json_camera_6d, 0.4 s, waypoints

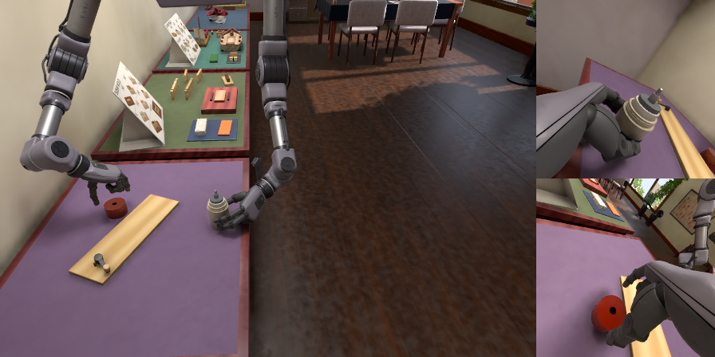R -471 50 1037, 1 82 58, 79 -36 50, 55, tips 15 -2 124, 25 94 125, 5 43 74, -11 40 66, -27 37 59. L -141 104 1009, -92 35 17, -7 -57 82, 54, tips 15 -14 124, 24 -83 125, 5 -83 125, -12 -43 56, -28 -40 51. Base. Camera 706, -1 -82 -58
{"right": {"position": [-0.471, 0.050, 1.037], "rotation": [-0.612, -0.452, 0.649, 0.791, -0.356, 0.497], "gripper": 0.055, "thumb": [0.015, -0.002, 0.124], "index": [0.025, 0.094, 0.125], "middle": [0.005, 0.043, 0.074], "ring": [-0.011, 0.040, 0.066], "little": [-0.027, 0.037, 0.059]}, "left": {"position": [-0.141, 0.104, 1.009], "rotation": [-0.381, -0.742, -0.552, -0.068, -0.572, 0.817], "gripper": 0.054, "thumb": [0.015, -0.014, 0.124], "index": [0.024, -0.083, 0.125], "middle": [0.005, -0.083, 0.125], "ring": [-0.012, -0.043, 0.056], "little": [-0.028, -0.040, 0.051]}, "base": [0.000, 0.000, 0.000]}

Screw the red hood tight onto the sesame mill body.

{"right": {"position": [-0.471, 0.054, 1.038], "rotation": [-0.606, -0.449, 0.656, 0.795, -0.354, 0.493], "gripper": 0.055, "thumb": [0.015, -0.001, 0.124], "index": [0.025, 0.092, 0.125], "middle": [0.005, 0.043, 0.073], "ring": [-0.012, 0.041, 0.065], "little": [-0.027, 0.038, 0.059]}, "left": {"position": [-0.140, 0.104, 1.009], "rotation": [-0.379, -0.737, -0.559, -0.079, -0.576, 0.814], "gripper": 0.040, "thumb": [0.019, -0.058, 0.109], "index": [0.022, -0.058, 0.121], "middle": [0.005, -0.059, 0.119], "ring": [-0.012, -0.043, 0.056], "little": [-0.027, -0.039, 0.051]}, "base": [0.000, 0.000, 0.000]}
